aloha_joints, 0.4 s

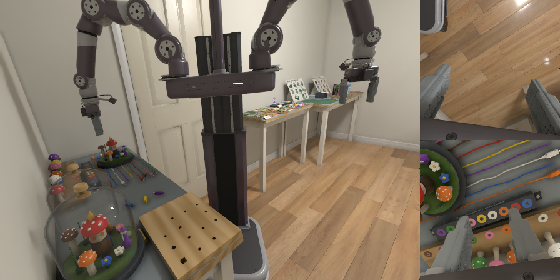R joints 85 35 33 92 -2 20 -27, 87 -565 999, -1 -1 -100, 84 55 -1, 46. L joints 89 23 32 100 0 24 -89, 67 546 1058, 0 0 -100, 0 100 0, 94. Torso joints 884. Base. Camera 879 25 1199, -94 -10 -32, -8 99 -8
[1.550, 0.410, 0.563, 1.743, -0.001, 0.425, -1.549, 1.00, 1.491, 0.606, 0.576, 1.611, -0.027, 0.341, -0.473, 0.49, 0.884, 0.000, 0.000, 0.000]

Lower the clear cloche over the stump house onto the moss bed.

[1.550, 0.411, 0.563, 1.743, -0.001, 0.427, -1.549, 1.00, 1.217, 0.539, 0.599, 1.683, -0.002, 0.317, -0.174, 0.49, 0.884, 0.000, 0.000, 0.000]
